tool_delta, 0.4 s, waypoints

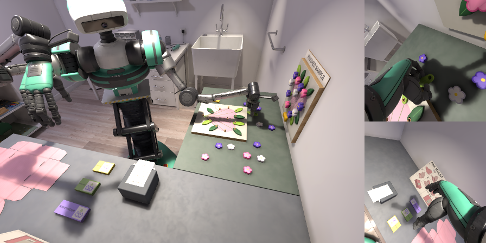R -379 277 408, 0 100 0, 19 0 -98, 96, tips 15 -12 123, 21 106 124, 4 106 125, -13 107 122, -28 104 102. L 376 648 790, -6 99 -9, -51 -10 -85, 12, tips 17 -28 107, 18 -65 108, 7 -44 66, -10 -40 59, -21 -40 53. Base. Camera 667, -4 65 76, 100 7 0

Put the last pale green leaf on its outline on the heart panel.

R499500500500500500500 L407516461500496533488t500495498i501507497m500499497r499498497l500499498 B500500500
